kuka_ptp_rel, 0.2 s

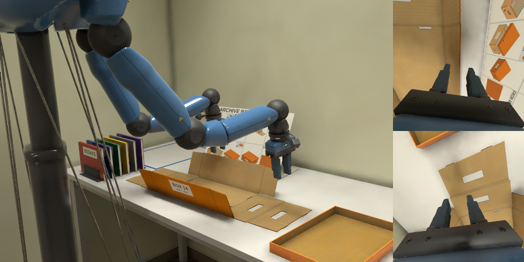R joints -6 30 72 2 -95 -99, 635 -150 140, 11 5 -99, -96 -25 -12, 38. L joints 3 17 93 -2 -103 -78, 561 251 143, 12 5 -99, 96 27 13, 38. Torso joints 742. Base. Camera -87 -1369 617, 32 92 -22, 94 -33 -5

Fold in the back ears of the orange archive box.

R: PTP_REL {A1 1.94, A2 4.49, A3 -7.59, A4 0.53, A5 2.80, A6 -1.31}
L: PTP_REL {A1 0.58, A2 0.25, A3 -0.50, A4 0.13, A5 -0.09, A6 -2.29}
